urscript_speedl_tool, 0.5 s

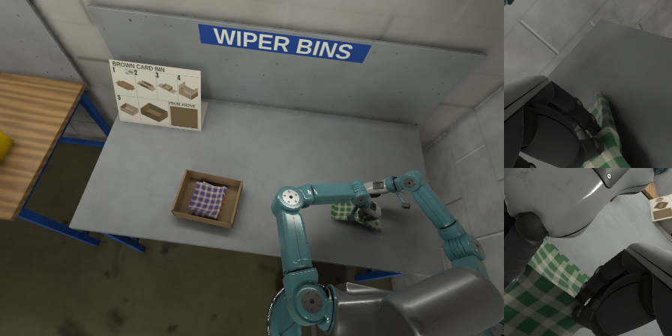R 538 1087 407, 0 100 -1, -98 0 19, 0, tips 16 42 122, 21 56 124, 4 57 124. L 522 1086 317, -1 100 0, -98 -1 20, 0, tips 16 -42 122, 22 -55 125, 4 -56 124. Base. Camera 1978, 4 90 44, 100 -5 0

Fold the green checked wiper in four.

speedl(in_tool([0.000, -0.005, -0.080, 0.00, 0.00, 0.02]), a=5) # right
rq_move(255) # right
set_thumb([0.000, 0.000, 0.000]) # right
set_index([0.000, -0.002, -0.001]) # right
set_middle([0.000, 0.000, 0.000]) # right
speedl(in_tool([0.001, -0.001, -0.080, 0.00, 0.00, 0.00]), a=5) # left
rq_move(255) # left
set_thumb([0.000, 0.000, 0.000]) # left
set_index([0.000, 0.000, 0.000]) # left
set_middle([0.000, 0.000, 0.000]) # left
set_base([0.000, 0.000, 0.000])
